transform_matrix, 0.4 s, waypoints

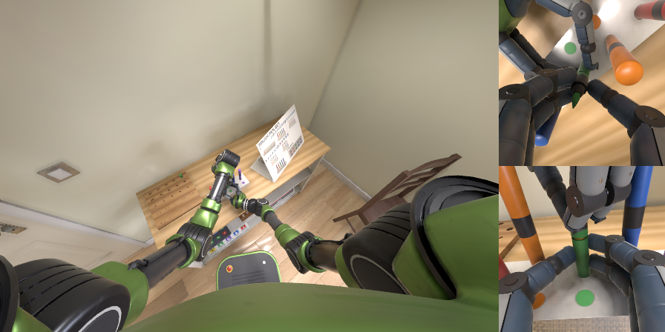R 542 48 65, 88 46 -11, 46 -89 0, 8, tips 0 -13 144, 12 12 146, -12 12 146. L 549 53 112, -4 -10 -99, 41 91 -11, 9, tips 0 14 146, 12 -13 147, -12 -12 147. Base. Camera 103 -11 939, 53 -8 -84, -15 -99 0
right matrix: 0.095 0.464 0.881 0.542 0.048 -0.886 0.462 0.048 0.994 -0.002 -0.107 0.065; gripper: 0.008; thumb: 0.000 -0.013 0.144; index: 0.012 0.012 0.146; middle: -0.012 0.012 0.146
left matrix: -0.912 0.408 -0.041 0.549 0.410 0.906 -0.104 0.053 -0.005 -0.112 -0.994 0.112; gripper: 0.009; thumb: 0.000 0.014 0.146; index: 0.012 -0.013 0.147; middle: -0.012 -0.012 0.147
base: 0.000 0.000 0.000

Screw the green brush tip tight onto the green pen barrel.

right matrix: 0.096 0.464 0.880 0.542 0.048 -0.886 0.462 0.048 0.994 -0.002 -0.107 0.066; gripper: 0.000; thumb: 0.000 0.009 0.133; index: 0.012 -0.008 0.137; middle: -0.012 -0.009 0.136
left matrix: -0.749 0.657 -0.079 0.551 0.662 0.745 -0.083 0.052 0.004 -0.114 -0.993 0.111; gripper: 0.000; thumb: 0.000 0.008 0.143; index: 0.012 -0.007 0.145; middle: -0.012 -0.008 0.145
